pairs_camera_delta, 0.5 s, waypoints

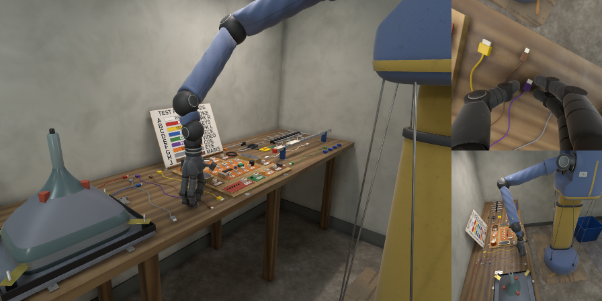R -115 182 1058, 0 96 30, -36 27 -89, 26, tips 0 -25 176, 15 23 178, -15 23 178. Base. Camera 1232, 0 -96 -29

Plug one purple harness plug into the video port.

position x=+0 y=+12 z=+3 rotation rx=+0.0 ry=+0.0 rz=+0.2 grip=+1 thumb thumb_x=+0 thumb_y=+0 thumb_z=+0 index index_x=+0 index_y=+0 index_z=+0 middle middle_x=+0 middle_y=+0 middle_z=+0 | base forward=+0 left=+0 turn_left=+0.0
